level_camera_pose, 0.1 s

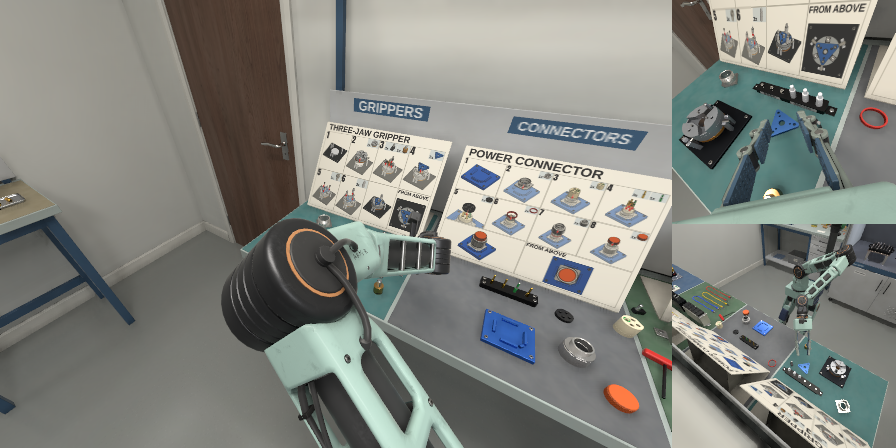R 158 515 583, -10 62 78, 99 -2 14, 46. Base. Camera 606, 0 59 81, 100 0 0
R539629396490562578599498514046 B500500500

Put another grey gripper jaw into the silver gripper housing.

R550630393485560579598498520046
